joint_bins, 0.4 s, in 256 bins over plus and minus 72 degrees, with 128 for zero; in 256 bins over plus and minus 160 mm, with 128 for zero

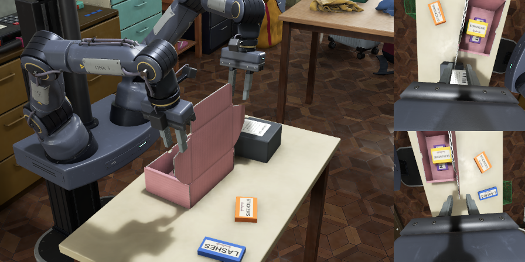R joints 6 36 19 50 -19 97 -84, 565 -231 1003, 0 21 -98, 100 3 0, 32. L joints -8 37 23 59 -21 88 -54, 544 72 1002, 3 -21 -98, -99 -13 0, 32. Torso joints 376. Base. Camera 1189 -976 1594, -52 69 -50, 81 59 -2

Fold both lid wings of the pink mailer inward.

128 128 128 128 128 128 128 73 129 133 129 119 127 134 116 75 128 128 128 128
